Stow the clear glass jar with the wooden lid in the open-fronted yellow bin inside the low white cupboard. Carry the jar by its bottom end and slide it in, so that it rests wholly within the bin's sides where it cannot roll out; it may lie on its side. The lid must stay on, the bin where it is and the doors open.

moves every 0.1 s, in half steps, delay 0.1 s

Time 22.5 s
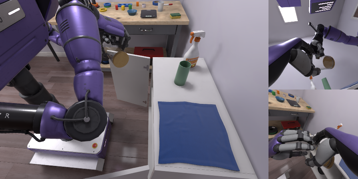C549 R463609435491598515588501548107t527515718i542647720m511648720r483575600l461572591e455590301 L456613440580500440500600499090t526477718i537362719m507360719r479367713l452344691e296628541

Rr500496511l502497509
Rr500496509l501499506
R499494498t500493500i500508500m500508500r500498507l500501505e502496486 L498500501
R501486494t500486500i500515500m500515500r500500504l500500503e509482478 L498508501
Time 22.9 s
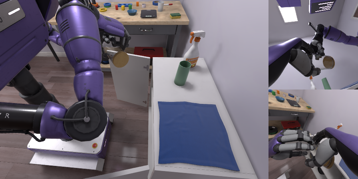C549 R462609435491598515588501548111t527513718i542651720m511650720r483571612l462570600e455590301 L456613440580500440500600499090t526477718i537362719m507360719r479367713l452344691e296628541

R504476489r500500503e515466469 L497514500
R506470485l501499502e519450461 L497516500
R508464481l501499502e519438456 L497516500t503472496i499515498m501510498
R509458478e516446458 L497516500
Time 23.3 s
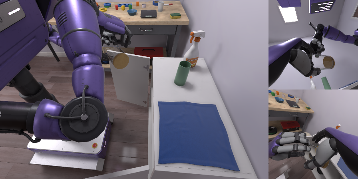C549 R464604433491599515588501548139t527499718i542665720m511664720r483571616l462569603e458581297 L456616441580499440500600499090t526477718i537362719m507360719r479367713l452344691e296629540

R508450477e511462467 L498520501500500500500
R503442478e511446464 L500526503501496502500
R492436486e512432469 L501536504500494500500
R479434495e509434486 L500550507500492500500
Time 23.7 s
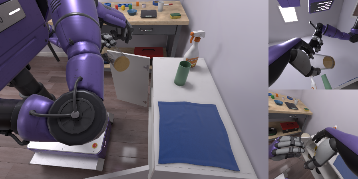C549 R466593428491598515588501548140t527499718i542665720m511665720r483571616l463568604e462567291 L456622441581500442500600499090t526477718i537362719m507360719r479367713l452344691e296630539

R469440505e508424494 L503568510500488503500
R464446512e506432501 L504580512501486504500
R461450511e502442506 L503590510502484503500
R462454513e501442502 L506594511501484504500
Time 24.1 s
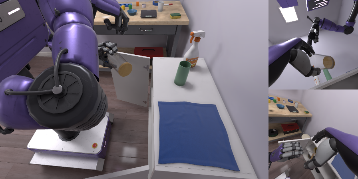C549 R459580429491598515588501548140t527499718i542665720m511665720r483571616l463568604e464550291 L457639444587501450499600500090t526477718i537362719m507360719r479367713l452344691e293635530

R467458512e498444501 L506592511502484506500
R468462511e497454500 L507584510502486506500
R470462510e496448491 L504572509502488506500
R473468510e494442485 L505566506503488508500
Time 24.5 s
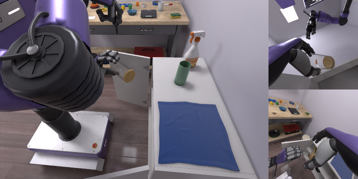C549 R452572432491599514588501548140t527499718i542665720m511665720r483571616l463568604e463534294 L459659447592502461498600499090t526477718i537362719m507360719r479367713l452344691e292642517

R477470509e492446483 L505556506504490505500
R479474505e494462485 L502550506504492505500
R484476505e495474484 L502536506501494504500
R484482505e496484485 L501528504501494504500
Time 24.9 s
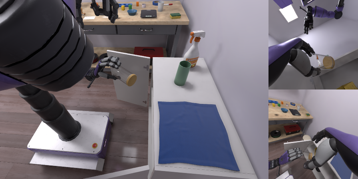C549 R448566434491599514588501548140t527499718i542665720m511665720r483571616l463568604e461519295 L460672449595504468496600500090t526477718i537362719m507360719r479367713l452344691e293646509

R488486504e498492484 L501518502
Re501502484
hold
hold
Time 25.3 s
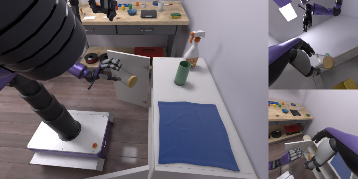C549 R447564434491599514588501548140t527499718i542665720m511665720r483571616l463568604e460513295 L461675450595505470495600500090t526477718i537362719m507360719r479367713l452344691e293647506

hold
hold
hold
R496496501 L498494501
hold
